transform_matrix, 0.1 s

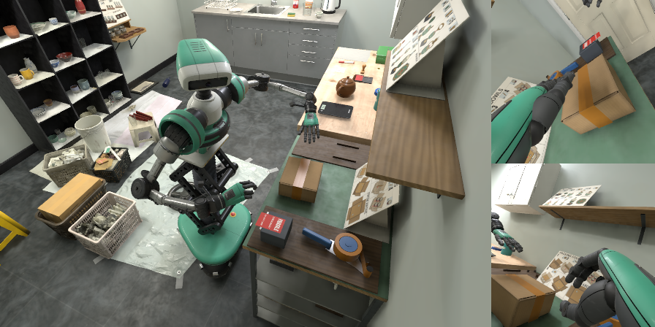R 430 -232 1059, 35 74 -58, 58 32 75, 26, tips 15 26 124, 24 67 125, 6 68 125, -10 40 66, -21 39 60. L 536 285 1003, 13 -25 -96, -26 93 -28, 29, tips 57 -103 75, 26 -141 101, 4 -153 102, -17 -144 98, -40 -123 85. Base. Camera 785 -940 1930, -34 66 -67, 90 43 -4
right matrix: -0.741 0.576 0.346 0.430 0.594 0.323 0.737 -0.232 0.312 0.751 -0.581 1.059; gripper: 0.026; thumb: 0.015 0.026 0.124; index: 0.024 0.067 0.125; middle: 0.006 0.068 0.125; ring: -0.010 0.040 0.066; little: -0.021 0.039 0.060
left matrix: -0.957 -0.257 0.132 0.536 -0.284 0.925 -0.252 0.285 -0.058 -0.279 -0.959 1.003; gripper: 0.029; thumb: 0.057 -0.103 0.075; index: 0.026 -0.141 0.101; middle: 0.004 -0.153 0.102; ring: -0.017 -0.144 0.098; little: -0.040 -0.123 0.085
base: 0.000 0.000 0.000

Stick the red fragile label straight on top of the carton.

right matrix: -0.737 0.585 0.338 0.443 0.593 0.321 0.738 -0.248 0.324 0.744 -0.584 1.026; thumb: 0.015 0.027 0.125; ring: -0.010 0.040 0.067
left matrix: -0.957 -0.259 0.129 0.536 -0.284 0.926 -0.250 0.284 -0.054 -0.276 -0.960 1.002; thumb: 0.055 -0.104 0.075; index: 0.026 -0.142 0.099; ring: -0.017 -0.145 0.098
